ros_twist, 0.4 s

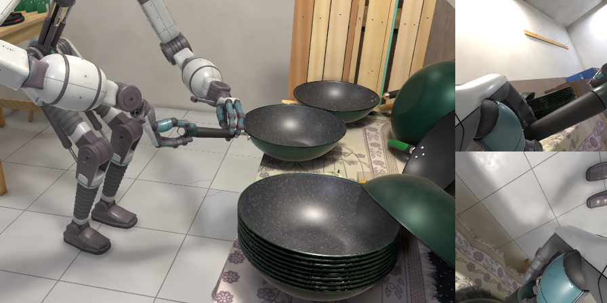R 552 -164 670, 70 69 -19, -35 10 -93, 28, tips 21 26 154, 30 73 155, 6 76 155. L 656 -55 652, 42 -67 -61, -58 32 -75, 23, tips 22 -37 153, 29 -80 155, 6 -81 154. Base. Camera 1251 -1411 1347, -36 81 -46, 91 42 2

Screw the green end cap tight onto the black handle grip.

right_twist: {linear: {x: 0.000, y: 0.000, z: 0.000}, angular: {x: 0.00, y: 0.00, z: 0.00}}
right_gripper: {position: 0.010}
right_thumb: {thumb_x: 0.000, thumb_y: 0.030, thumb_z: -0.005}
right_index: {index_x: 0.001, index_y: -0.010, index_z: -0.005}
right_middle: {middle_x: 0.000, middle_y: -0.001, middle_z: -0.002}
left_twist: {linear: {x: 0.000, y: 0.000, z: 0.000}, angular: {x: 0.00, y: 0.00, z: 0.00}}
left_gripper: {position: 0.008}
left_thumb: {thumb_x: 0.000, thumb_y: 0.000, thumb_z: 0.000}
left_index: {index_x: 0.000, index_y: 0.000, index_z: 0.000}
left_middle: {middle_x: 0.000, middle_y: 0.000, middle_z: 0.000}
cmd_vel: {linear: {x: 0.000, y: 0.000}, angular: {z: 0.000}}
